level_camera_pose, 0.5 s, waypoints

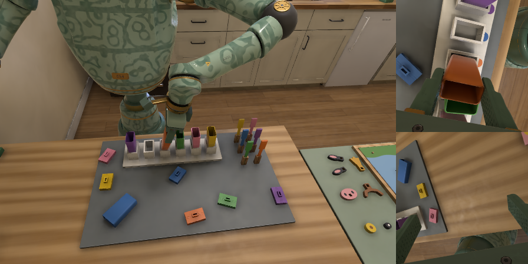R -535 381 416, 38 88 -29, -92 39 -1, 110. L -71 501 480, -25 96 9, -10 -12 99, 45. Base. Camera 626, 3 72 70, 100 -4 0
R366595354538588471408539499110 L482625370475596509490488599045 B500500500

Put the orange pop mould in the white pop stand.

L477632372500600500488500599041
